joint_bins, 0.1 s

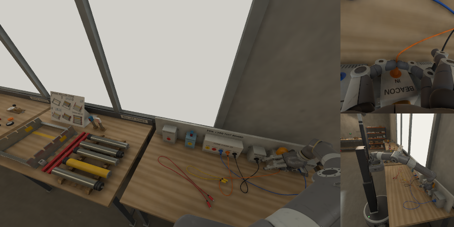R joints 57 75 31 49 -44 80 -149, 603 -459 55, 6 21 -98, 0 98 21, 0, tips 0 -14 158, 30 96 176, 0 9 160, -30 95 176. Torso joints 869. Base. Camera 21 175 899, 75 17 -64, 22 -98 0

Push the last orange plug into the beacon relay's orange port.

129 127 128 131 128 126 129 0 128 127 129 128 131 127 128 131 129 128 131 127 128 128 128 128
